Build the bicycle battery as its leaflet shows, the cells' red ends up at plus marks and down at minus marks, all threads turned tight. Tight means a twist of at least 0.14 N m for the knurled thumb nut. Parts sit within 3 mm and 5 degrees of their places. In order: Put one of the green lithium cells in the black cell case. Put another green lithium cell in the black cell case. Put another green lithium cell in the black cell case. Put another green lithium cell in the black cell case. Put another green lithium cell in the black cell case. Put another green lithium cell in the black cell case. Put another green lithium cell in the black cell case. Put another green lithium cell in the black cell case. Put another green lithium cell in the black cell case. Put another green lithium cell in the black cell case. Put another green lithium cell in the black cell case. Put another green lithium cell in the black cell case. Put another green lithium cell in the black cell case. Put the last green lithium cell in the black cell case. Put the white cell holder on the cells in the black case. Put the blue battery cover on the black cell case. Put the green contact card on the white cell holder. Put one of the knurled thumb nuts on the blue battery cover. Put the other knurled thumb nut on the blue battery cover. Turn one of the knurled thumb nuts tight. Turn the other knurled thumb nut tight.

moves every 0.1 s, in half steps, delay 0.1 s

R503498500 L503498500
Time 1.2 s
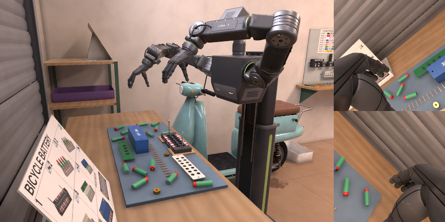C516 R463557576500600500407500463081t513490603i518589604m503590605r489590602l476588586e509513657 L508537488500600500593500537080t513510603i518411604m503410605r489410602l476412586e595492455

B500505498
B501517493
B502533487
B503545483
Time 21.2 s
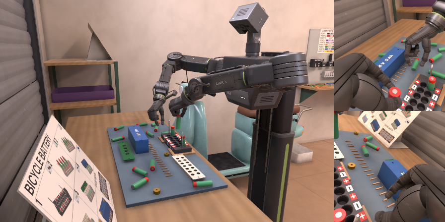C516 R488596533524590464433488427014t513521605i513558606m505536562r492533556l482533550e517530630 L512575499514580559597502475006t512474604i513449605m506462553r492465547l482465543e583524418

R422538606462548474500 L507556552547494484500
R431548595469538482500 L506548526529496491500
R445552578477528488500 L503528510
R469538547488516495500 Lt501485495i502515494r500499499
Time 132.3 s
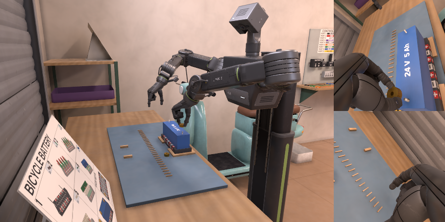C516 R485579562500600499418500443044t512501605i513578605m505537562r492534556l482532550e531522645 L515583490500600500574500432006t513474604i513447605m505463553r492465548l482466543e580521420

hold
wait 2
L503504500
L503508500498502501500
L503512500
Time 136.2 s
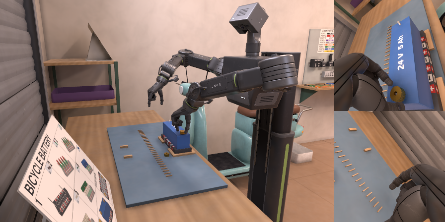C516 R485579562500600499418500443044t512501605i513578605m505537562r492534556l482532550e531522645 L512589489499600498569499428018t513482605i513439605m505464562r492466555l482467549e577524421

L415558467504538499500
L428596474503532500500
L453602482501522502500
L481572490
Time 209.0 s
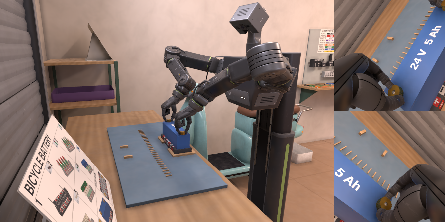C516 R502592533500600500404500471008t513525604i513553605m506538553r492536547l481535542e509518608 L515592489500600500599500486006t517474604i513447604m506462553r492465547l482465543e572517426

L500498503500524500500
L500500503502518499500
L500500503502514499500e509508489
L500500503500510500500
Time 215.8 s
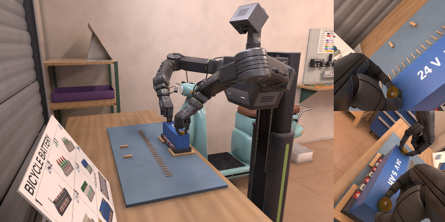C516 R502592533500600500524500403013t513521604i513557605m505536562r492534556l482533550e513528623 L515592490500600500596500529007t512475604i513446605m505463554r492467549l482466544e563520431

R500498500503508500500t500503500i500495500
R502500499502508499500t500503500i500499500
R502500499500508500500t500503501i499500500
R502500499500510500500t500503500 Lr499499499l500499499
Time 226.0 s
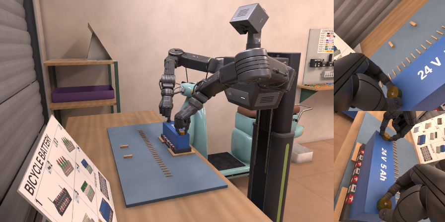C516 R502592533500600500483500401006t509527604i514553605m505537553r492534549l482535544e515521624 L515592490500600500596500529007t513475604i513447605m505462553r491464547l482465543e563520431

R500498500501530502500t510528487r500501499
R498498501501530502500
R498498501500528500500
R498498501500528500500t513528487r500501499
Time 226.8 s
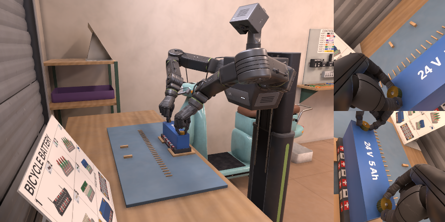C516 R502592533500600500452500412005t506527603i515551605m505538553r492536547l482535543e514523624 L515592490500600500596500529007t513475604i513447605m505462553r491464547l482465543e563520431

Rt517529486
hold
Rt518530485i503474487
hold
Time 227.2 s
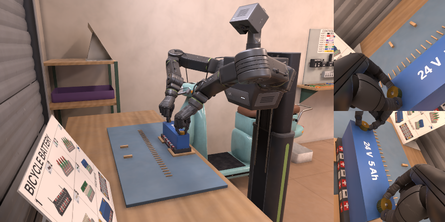C516 R502592532500600500454500411006t506526604i515551605m505538553r492536547l482535543e514523624 L515592490500600500596500529007t513475604i513447605m505462553r491464547l482465543e563520431

hold
R500498503500508500500t519531484
R501498504500518500500
R501498504502526499500
R500498503503526500500
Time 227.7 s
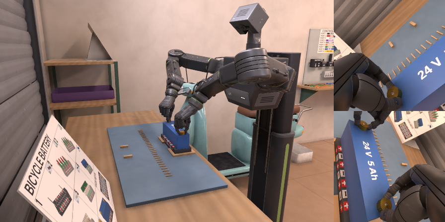C516 R502592533500600500449500414006t508527604i515552605m505538553r492536547l482535543e514524624 L515592490500600500596500529007t513475604i513447605m505462553r491464547l482465543e563520431

R500498503501520502500
hold
R500498503500506500500
hold
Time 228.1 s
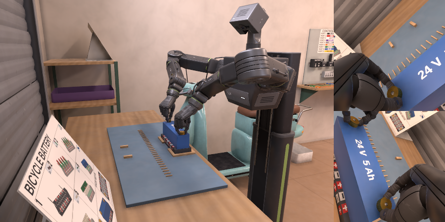C516 R502592533500600500441500419006t508527604i515552605m505538553r492536547l482535543e514524624 L515592490500600500596500529007t513475604i513447605m505462553r491464547l482465543e563520431

hold
R501500502500500500500
hold
hold
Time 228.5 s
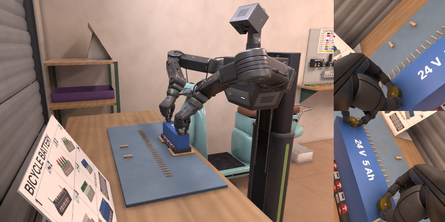C516 R502592533500600500441500419006t508527604i515552605m505538553r492536547l482535543e514524624 L515592490500600500596500529007t513475604i513447605m505462553r491464547l482465543e563520431

hold
R500500500500500500500
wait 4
R501498502500506500500t511516495i501485495 L503508500500502500500t502493498i501507498
R501498502503508500500t501500500i500499500 L503508500500504500500t500499500i500501500
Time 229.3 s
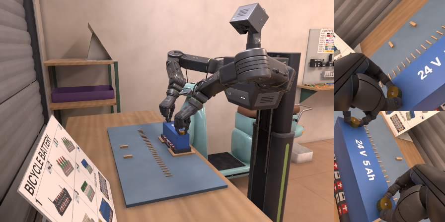C516 R502592533500600499442500418006t508527604i515552605m505538553r492536547l482535543e514524624 L515592490500600500596500529007t513475604i513447605m505462553r491464547l482465543e563520431

Rt500499500i500501500 Lt500501500i500499500
Rt501498500i500501500 L503508500500500500500t500502500i500498500e495492507
R500500503500500500500t501498500i500501500 Lt500503500i500497500e493484511
R500494503t501498500i500502500 L502502499t500504500i500497500
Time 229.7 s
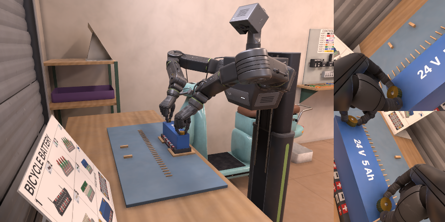C516 R502592533500600501440500420010t507524604i515555606m505538553r492536547l482535543e514524623 L515592490500600500596500528009t513475604i513445605m505462553r491464547l482465543e563519431

R498468507t503492500i499508499m500499504r500500502l500499502 L502474496499498498500t500511500i500490500m500501504r500500501l500502502e508474501
R494436515t504489501i498513499m500500505r500499503 L504442483t500515500i500486500m500501506r500502505l500501502e531460490
R483410545i498510499m500500505r500498506l501498505 L511412451t500510500i500491500m500501506r500501504l500502505e571452463
R471402577t502495500i498503500m500500505l500500503 L518402419t500503500i500498500m500500505l500500503e607462444
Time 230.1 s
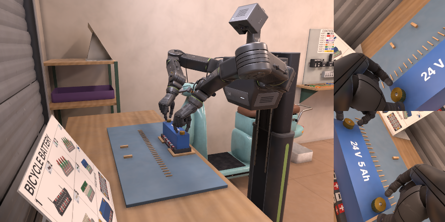C516 R501586535500600500440500420023t511515604i514565605m505537557r492535549l482534545e517520628 L515587488500600500596500529025t513487604i513434605m505464557r492466550l482466545e568513429

R467414588t501499500m500499504r500500503l500500503 L521414407r500500502l500500502e616480439
R468436580t501500500m500499503r500500502 L517436415t500498500m500500502l501500501e599498450
R477464551i500499500m500500502 L510466444500500500500r500500502l501500501e562502471
Rr500500502l501499502 L502486472m500500501r500500502l500500501
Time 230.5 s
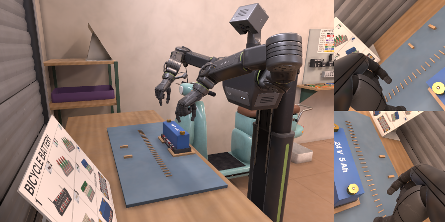C516 R495571548500600500440500420026t512513604i512566605m505536562r492534554l482534549e527519641 L518573473500600500596500529026t513488604i513434605m505464561r492466553l482467548e586511420

Ll500500501
Ll500500501
Lr500500501
hold
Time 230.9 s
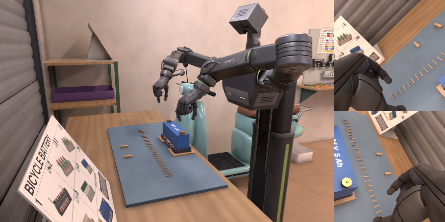C516 R494571550500600500440500420026t512513604i512566605m505537562r492534556l482533550e528519641 L518572471500600500596500529025t513487604i513434605m505464562r492466554l482467549e587510420

hold
hold
hold
R503498500
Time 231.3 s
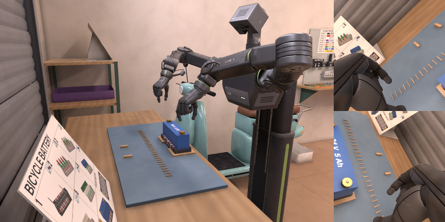C516 R494571550500600500440500420026t512513604i512566605m505537562r492534556l482533550e528519641 L518572471500600500596500529025t513487604i513434605m505464562r492466555l482467549e587510420

hold
hold
hold
hold
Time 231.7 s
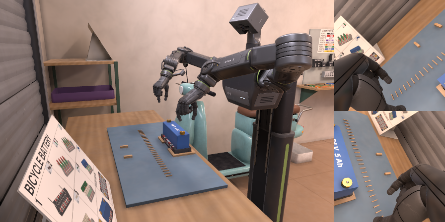C516 R494571550500600500440500420026t512513604i512566605m505537562r492534556l482533550e528519641 L518572471500600500596500529025t513487604i513434605m505464562r492466555l482467549e587510420

hold
hold
hold
hold
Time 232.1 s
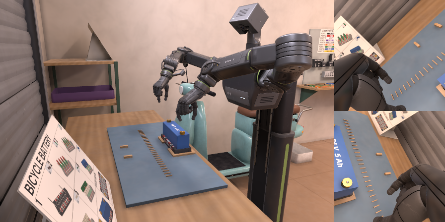C516 R494571550500600500440500420026t512513604i512566605m505537562r492534556l482533550e528519641 L518572471500600500596500529025t513487604i513434605m505464562r492466555l482467549e587510420

done
